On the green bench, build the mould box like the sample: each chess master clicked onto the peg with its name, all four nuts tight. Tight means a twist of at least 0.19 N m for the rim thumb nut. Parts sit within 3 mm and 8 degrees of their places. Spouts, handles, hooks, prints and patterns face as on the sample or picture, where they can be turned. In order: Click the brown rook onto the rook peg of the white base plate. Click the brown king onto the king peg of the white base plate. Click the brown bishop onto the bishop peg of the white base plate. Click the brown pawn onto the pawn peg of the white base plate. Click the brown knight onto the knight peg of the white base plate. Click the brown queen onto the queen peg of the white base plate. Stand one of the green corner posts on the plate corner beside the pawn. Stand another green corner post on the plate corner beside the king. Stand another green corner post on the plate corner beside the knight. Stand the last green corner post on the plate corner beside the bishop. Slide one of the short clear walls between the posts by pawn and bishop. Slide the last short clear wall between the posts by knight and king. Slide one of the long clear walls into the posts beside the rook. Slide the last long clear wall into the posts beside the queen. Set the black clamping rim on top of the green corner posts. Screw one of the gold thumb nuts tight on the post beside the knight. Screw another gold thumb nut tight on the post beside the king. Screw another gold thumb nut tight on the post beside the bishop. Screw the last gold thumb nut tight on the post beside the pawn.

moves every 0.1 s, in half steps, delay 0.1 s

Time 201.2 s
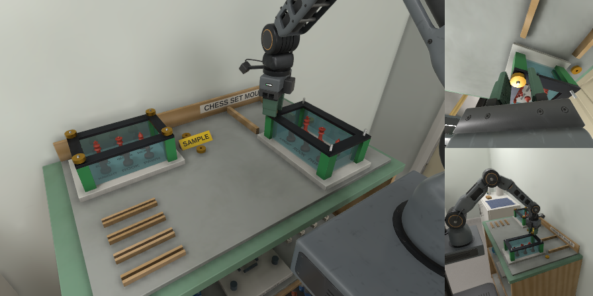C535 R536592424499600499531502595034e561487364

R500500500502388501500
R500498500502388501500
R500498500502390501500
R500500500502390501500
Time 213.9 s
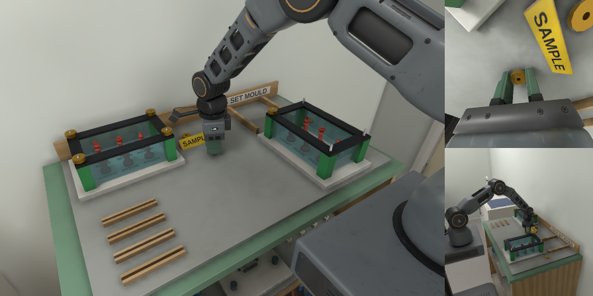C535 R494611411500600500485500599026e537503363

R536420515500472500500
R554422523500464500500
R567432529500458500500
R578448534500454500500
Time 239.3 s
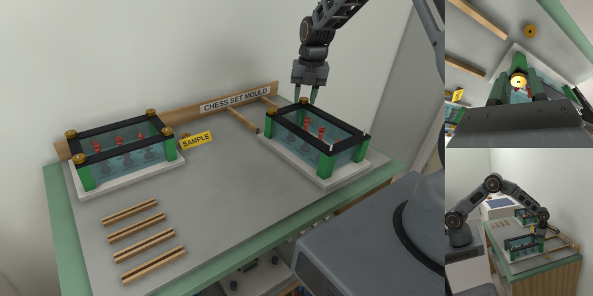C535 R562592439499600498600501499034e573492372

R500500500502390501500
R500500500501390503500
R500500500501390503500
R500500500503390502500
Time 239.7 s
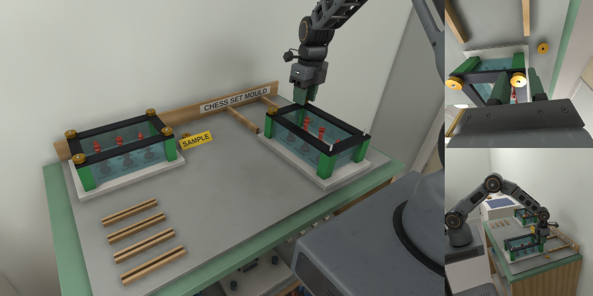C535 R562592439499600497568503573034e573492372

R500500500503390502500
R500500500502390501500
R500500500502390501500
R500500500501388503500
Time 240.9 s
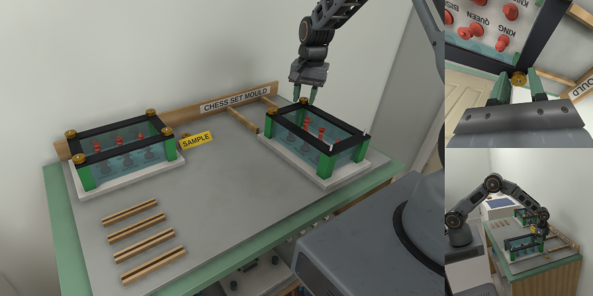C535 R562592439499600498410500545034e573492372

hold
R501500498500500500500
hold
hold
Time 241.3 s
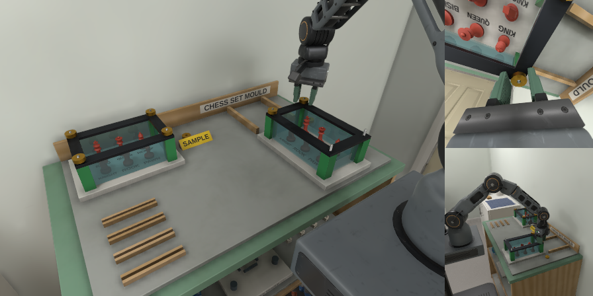C535 R562592439499600498411500545026e573492372

hold
R500500500500508500500
R500500500498546499496
R500500500498588499500
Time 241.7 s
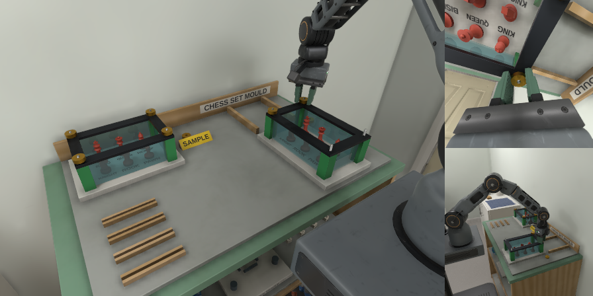C535 R562592439499600498418500558025e573492372

R500500500498606499500
R500500500497610498500
R500500500497610498500
R500500500497610498500
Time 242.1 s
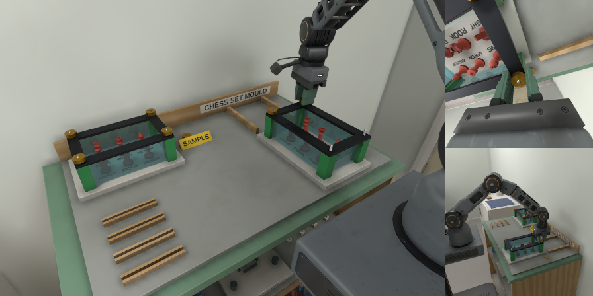C535 R562592439498600499486501599025e573491372

R500500500497610498500
R500500500495610497500
R500500500496612500500
R502500501497612498500
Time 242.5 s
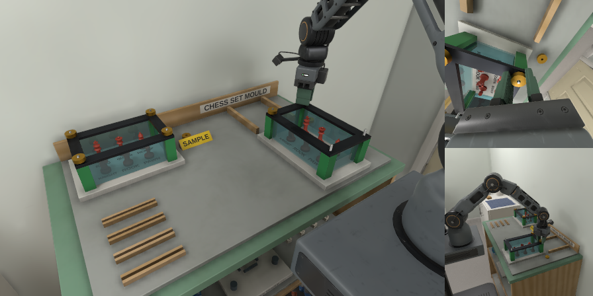C535 R562592439499600498565502576025e573491372

R502500501497610498500
R502500501498610499500
R502500501498610499500
R502500501497610498500
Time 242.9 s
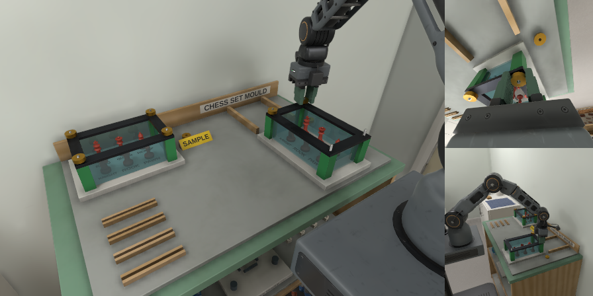C535 R562592439499600498600501504025e573491372

R502500501497610498500
R502500501499612497500
R502500501499612497500
R502500501497610498500
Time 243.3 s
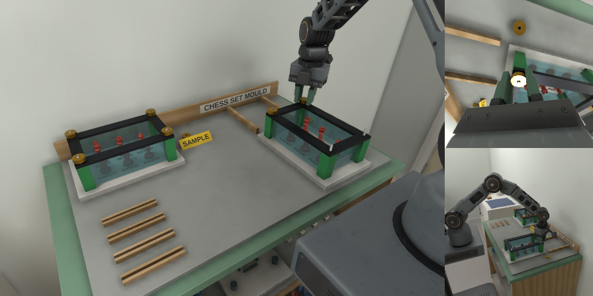C535 R562592439498600498569500428025e573491372

R502500501497610498500
R502500501498610496500
R502500501498610496500
R502500501497612498500
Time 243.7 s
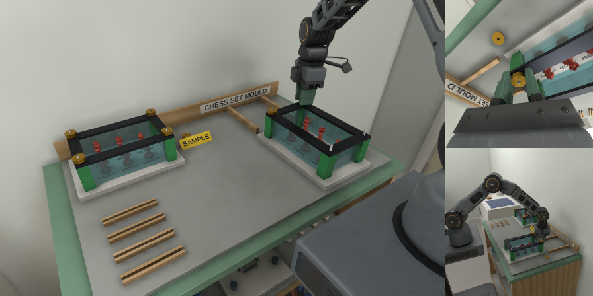C535 R562592439499600498493498400025e573491372

R502500501497612498500
R502500501497610498500
R502500501497610498500
R502500501497602498500
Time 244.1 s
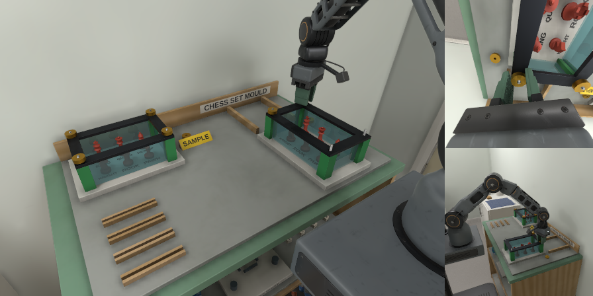C535 R562592439499600498421498438025e573492372

R502500501498564499500
R502500501500524500500
hold
hold
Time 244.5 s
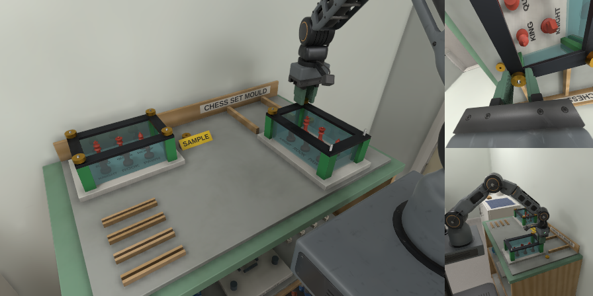C535 R562592439499600498407498463025e573492372

R502500501500500500510
R502500501500500500509
hold
hold
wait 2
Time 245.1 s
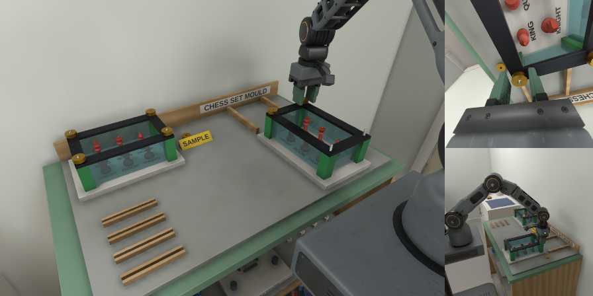C535 R562592439499600498407498463034e573492372

R498500499500492500500
R500500500500454500500
R500500500502412501500
R500500500501394503500
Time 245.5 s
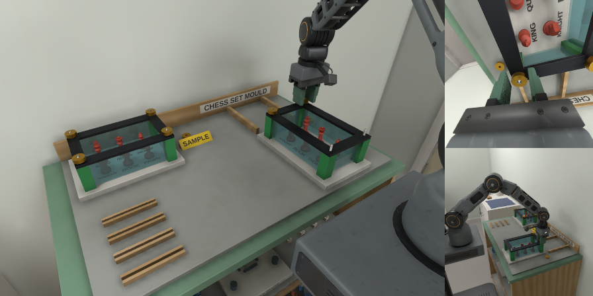C535 R562592439499600498419498442034e573492372

R501500498501390503500
R500500500503390502500
R500500500503390502500
R500500500502390501500
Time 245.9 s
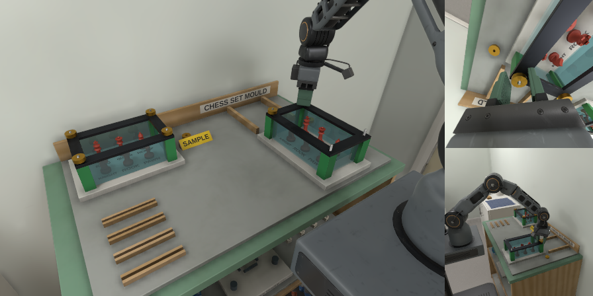C535 R562592439499600498488498401034e573492372

R500500500501390503500
R500500500501390503500
R500500500502390501500
R500500500502390501500
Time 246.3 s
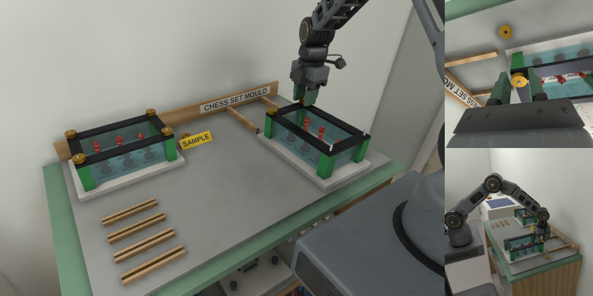C535 R562592439499600497566499424034e573492372

R500500500501388503500
R500500500502388504500
R500500500503390502500
R500498500502390501500
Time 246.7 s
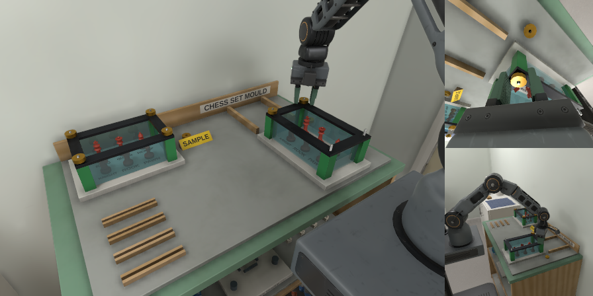C535 R562592439498600498600502499034e573492372

R500498500502390501500
R500500500502390501500
R500500500501390503500
R500500500501390503500
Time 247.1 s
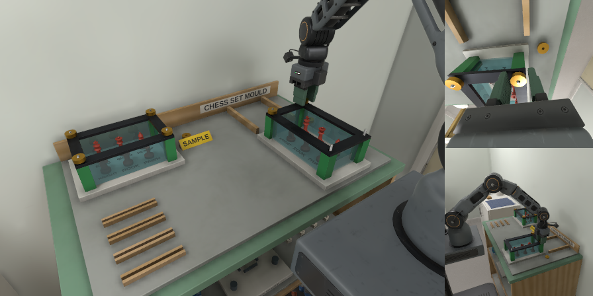C535 R562592439499600498568502573034e573492372

R500500500503390502500
R500500500503390502500
R500500500502390501500
R500500500502390501500
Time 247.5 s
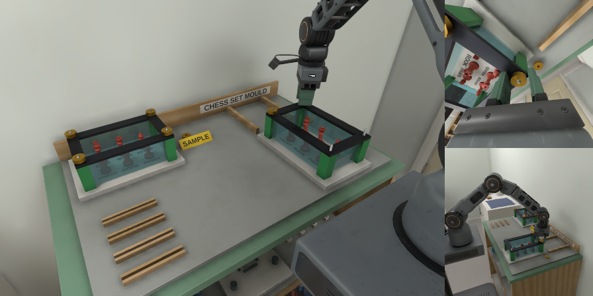C535 R562592439499600498491502600034e573492372

R500500500501390503500
R500500500501390503500
R500500500503396502500
R500500500502436501500
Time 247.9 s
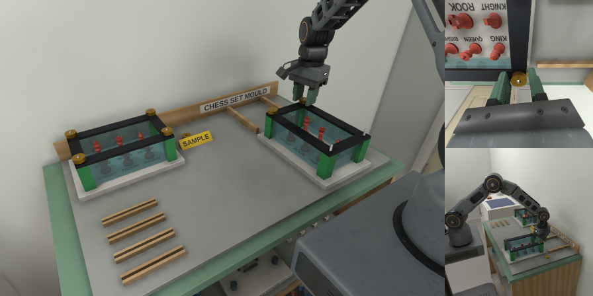C535 R562592439499600497421501561034e573492372

R500500500500478500500
hold
hold
hold
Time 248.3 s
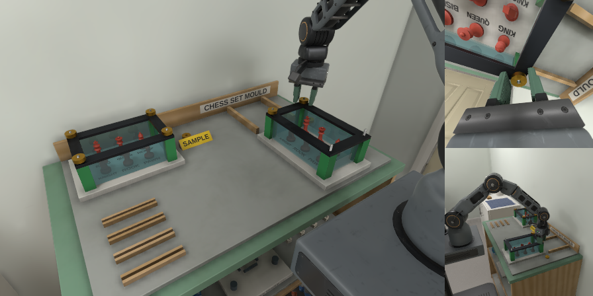C535 R562592439499600498411500545034e573492372

hold
R500500500500500500495
hold
R501500498500500500495
R501500498500500500495
R500498500
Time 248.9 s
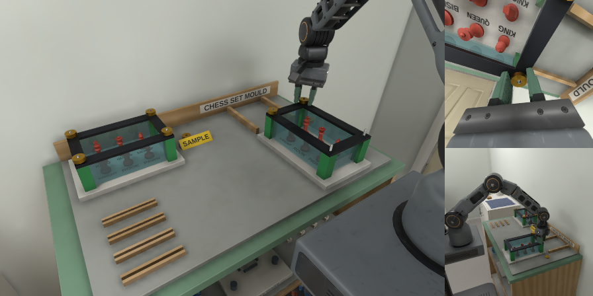C535 R562592439499600498411500545029e573492372

hold
R500500500500500500495
R501500498500500500495
hold
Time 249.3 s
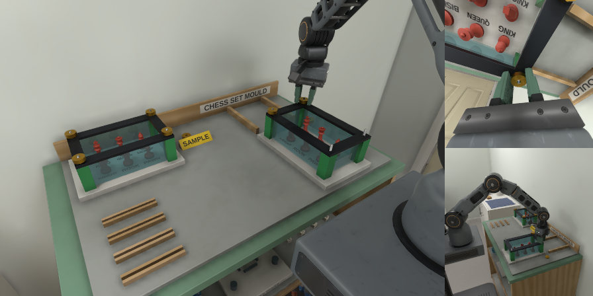C535 R562592439499600498410500545026e573492372

R501500498500500500495
R501500498500524500504
R501500498498564499500
R501500498498592499500
R501500498497602498500
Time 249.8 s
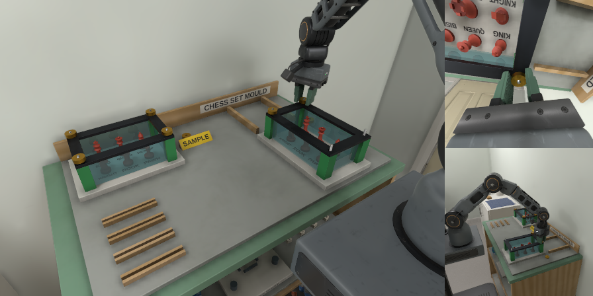C535 R562592439499600498434500575027e573491372

R500500500497604498504
R502502501497604498504
R501502498498604499500
R501502498499602497504
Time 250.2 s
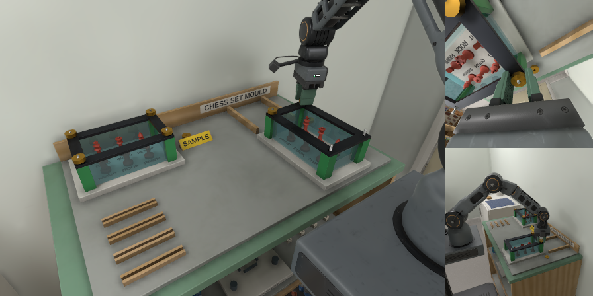C535 R562592439498600498505502600027e573491372

R498500499497602498500
R498500499497604498504
R500500500497604498500
R500500500498602499500
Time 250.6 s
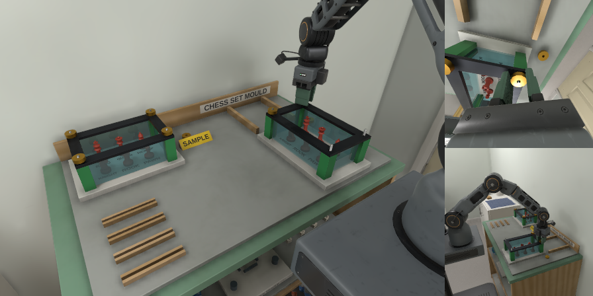C535 R562592439499600498573502568026e573492372

R500500500498602499504
R500500500498604499504
R500500500498602499500
R500500500498602499500
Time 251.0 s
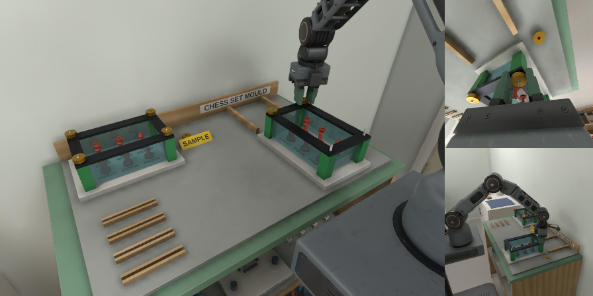C535 R562592439499600498600501499026e573492372

R500500500498602499504
R502500501498604499504
R502500501498580499500
R500500500498538499500
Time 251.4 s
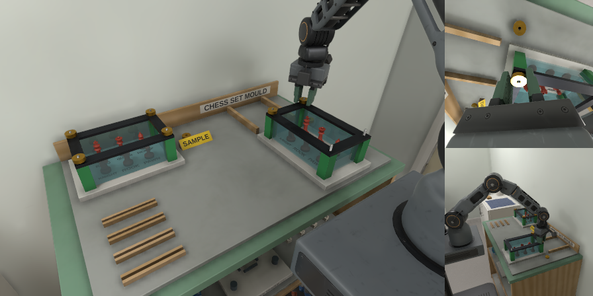C535 R562592439499600498576500435026e573492372

R501500498500510500504
hold
hold
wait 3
R501500498498544499500
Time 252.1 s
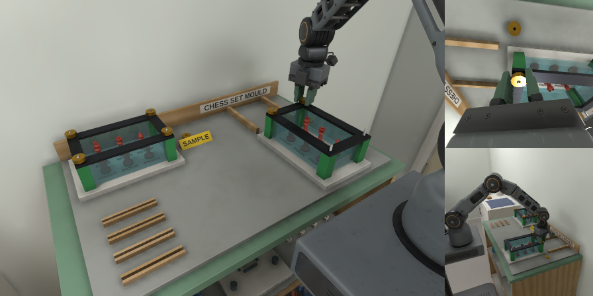C535 R562592439499600498573500432025e573492372

R501500498498580499500
R502500501498562499500
R502500501498524499504
R501500498500506500500
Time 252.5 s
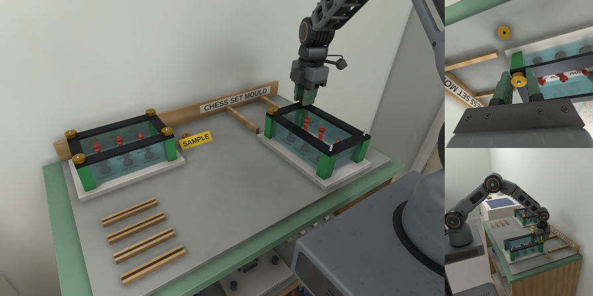C535 R562592439499600497542498409027e573492372

hold
hold
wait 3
R501500498500500500513
hold
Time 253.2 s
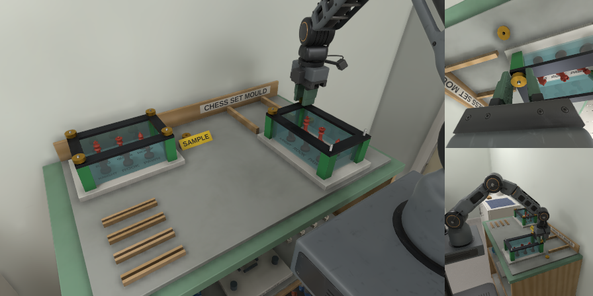C535 R562592439498600498542498409031e573492372

hold
R499500502
R499490502
R500470500500502500500
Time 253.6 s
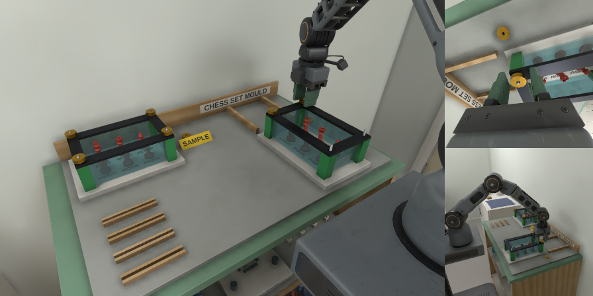C535 R562592439498600498542498409040e573491372

R511456509501508498500
R527452526501518498500
R540474541501526498500
R549510551501528498500
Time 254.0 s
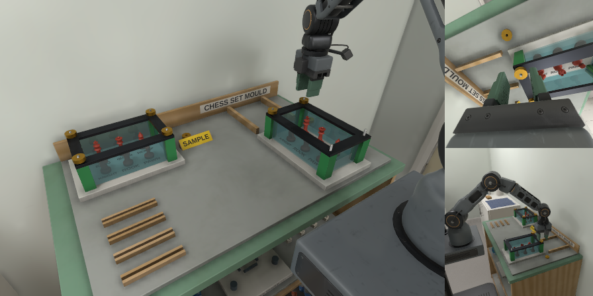C535 R565583443499600499533499405040e576490371

R541548544503526499500
R523574524503518499500
R507576507501508498500
R501560503
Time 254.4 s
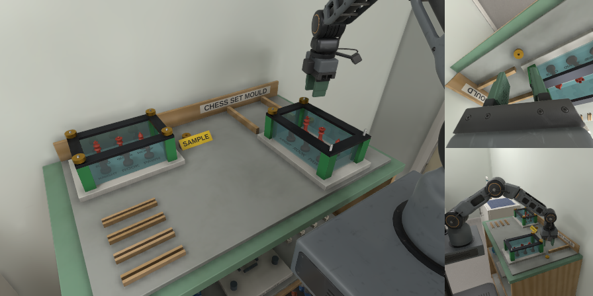C535 R573595450500600500517500401040e578500379

R500536500
R500514500502500501500
R500502500
R500500500
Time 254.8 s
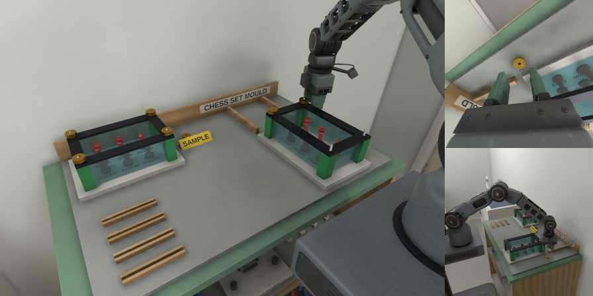C535 R573601450500600500517500401040e578502380

hold
R498522499
R497560498
R497572498
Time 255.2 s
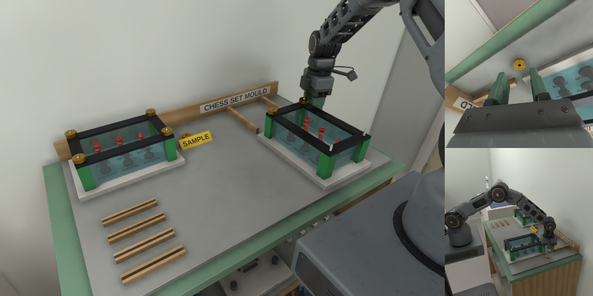C535 R572607450500600500517500401040e578506382

R498554499
R500528500500500500500
hold
hold
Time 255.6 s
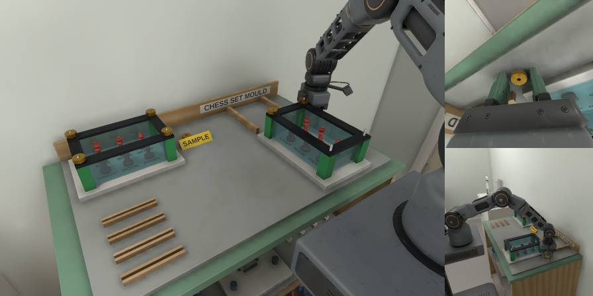C535 R572615450500600500517500401040e577511384

hold
hold
R500500500500500500460
hold
R498500499
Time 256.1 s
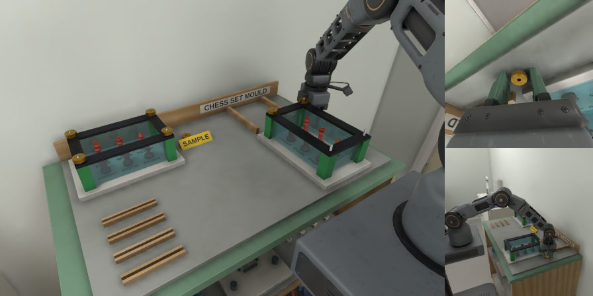C535 R572615450500600500517500401035e577511384

hold
hold
hold
R500496500
R500476500500496500500
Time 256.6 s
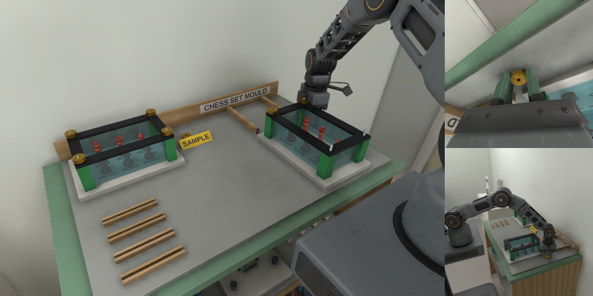C535 R572615449500600500517500401027e577510384

R501452498500490500500
R502426492500476500500
R505410484500460500500
R507412474500442500500
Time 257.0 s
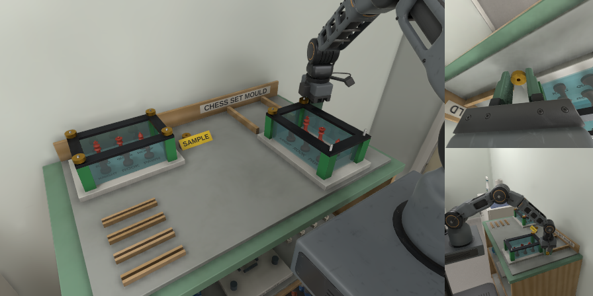C535 R572603448500600500530500405027e578500379

R509426466500428500500
R512446465500422500500
R512460465499420497500
R510472464499420497500
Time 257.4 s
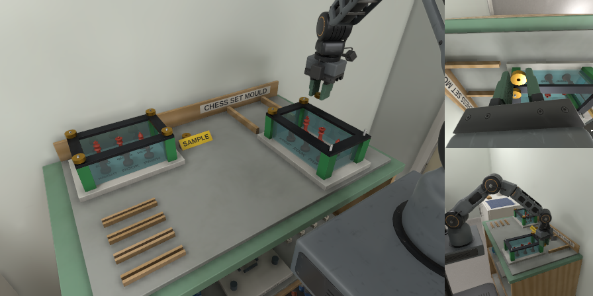C535 R574588441499600500575501434027e579488370

R510480464500420500500
R510486464500420500500
R510488464500420500500
R510492464500420500500
